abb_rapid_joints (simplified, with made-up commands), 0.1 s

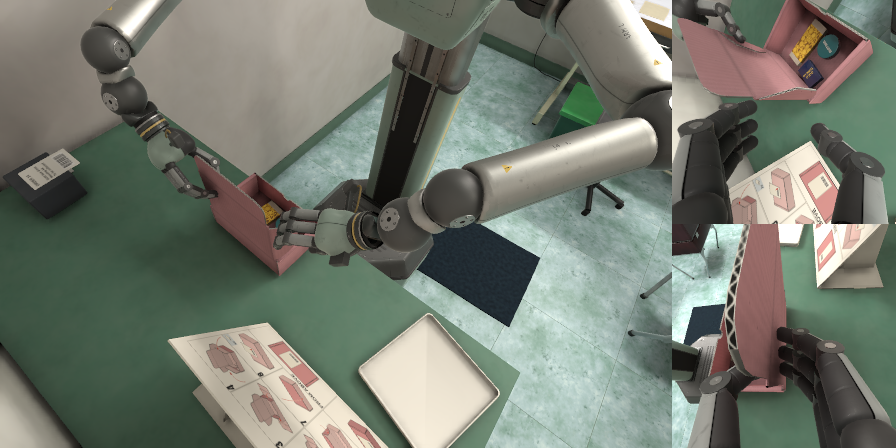R joints 72 33 -79 59 -65 31 115, 637 -114 948, -4 73 -68, 100 3 -3, 3, tips 0 -21 144, 23 0 146, 0 0 146, -23 -1 146. L joints 84 51 -98 93 -38 19 79, 619 129 991, 19 -68 -71, -46 57 -68, 60, tips 0 40 145, 23 -38 146, 0 -38 146, -23 -38 147. Torso joints 795. Base. Camera 867 365 1577, -46 -30 -84, -63 78 7
T_ROB_R: MoveAbsJ [72.1,33.5,-79.1,59.3,-65.4,31.1,115.2], v10, fine, tool0;
T_ROB_R: g_MoveTo 3.1;
T_ROB_R: Set_thumb [0.0,-20.9,144.3];
T_ROB_R: Set_index [23.0,0.4,145.9];
T_ROB_R: Set_middle [0.0,-0.2,145.9];
T_ROB_R: Set_ring [-23.0,-1.1,145.7];
T_ROB_L: MoveAbsJ [84.0,50.9,-97.9,92.5,-38.3,19.1,79.2], v10, fine, tool0;
T_ROB_L: g_MoveTo 59.9;
T_ROB_L: Set_thumb [0.0,40.0,144.9];
T_ROB_L: Set_index [23.0,-37.7,146.3];
T_ROB_L: Set_middle [0.0,-37.6,146.5];
T_ROB_L: Set_ring [-23.0,-37.6,146.6];
Set_torso [794.7];
Set_base [0.0,0.0,0.0];

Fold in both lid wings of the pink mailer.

T_ROB_R: MoveAbsJ [72.2,33.4,-79.2,59.3,-65.5,31.2,115.2], v10, fine, tool0;
T_ROB_R: g_MoveTo 0.0;
T_ROB_R: Set_thumb [0.0,-9.7,140.2];
T_ROB_R: Set_index [23.0,-4.9,143.6];
T_ROB_R: Set_middle [0.0,-4.4,144.4];
T_ROB_R: Set_ring [-23.0,-9.3,141.5];
T_ROB_L: MoveAbsJ [82.2,45.5,-95.2,81.5,-45.2,26.8,93.7], v500, fine, tool0;
T_ROB_L: g_MoveTo 60.0;
T_ROB_L: Set_thumb [0.0,39.7,145.1];
T_ROB_L: Set_index [23.0,-38.1,146.4];
T_ROB_L: Set_middle [0.0,-38.0,146.5];
T_ROB_L: Set_ring [-23.0,-37.4,146.3];
Set_base [0.0,0.1,0.0];
